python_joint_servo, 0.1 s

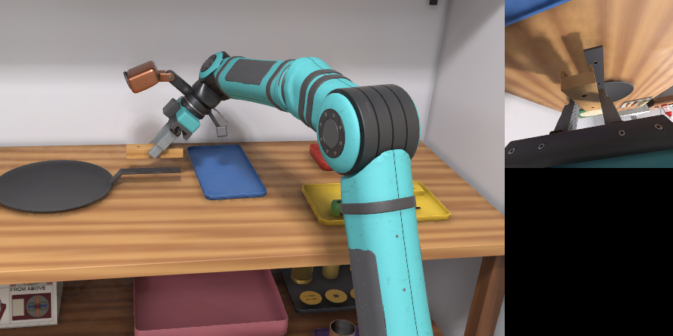R joints -27 21 82 43 71 -89, 736 513 79, -16 65 -75, -97 -24 0, 33. Camera -545 247 636, 91 3 -42, 6 -100 6
arm.servo_j([-0.479, 0.361, 1.436, 0.752, 1.243, -1.551])
arm.gripper.move(0.033)

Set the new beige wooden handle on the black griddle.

arm.servo_j([-0.484, 0.367, 1.434, 0.757, 1.235, -1.553])
arm.gripper.move(0.000)
